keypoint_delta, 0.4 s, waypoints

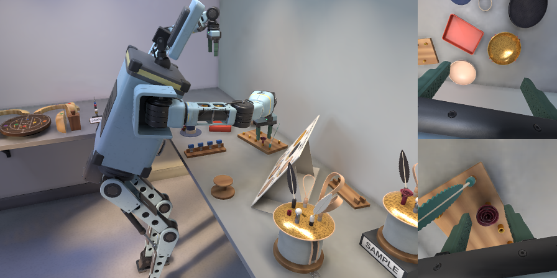R 288 706 1478, 1 100 -1, -95 0 -32, 52. L 26 352 1872, 0 100 0, -26 0 97, 110. Base. Camera 774, 0 44 90, 100 -1 0

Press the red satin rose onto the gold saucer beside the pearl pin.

R500507500500500501500501501
